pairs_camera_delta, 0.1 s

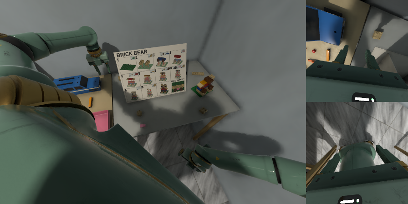R 205 343 589, 0 58 81, 77 53 -37, 110. L -320 -198 672, 0 59 81, 95 -26 19, 51. Base. Head 40 54. Camera 1313, 0 -58 -81

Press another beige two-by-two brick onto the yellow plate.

R: position x=+0 y=+0 z=+0 | L: position x=+8 y=-17 z=+28 rotation rx=+0.8 ry=-0.9 rz=-1.4 | base forward=+0 left=+0 turn_left=+0.0 | head pan=-0.1 tilt=+0.0
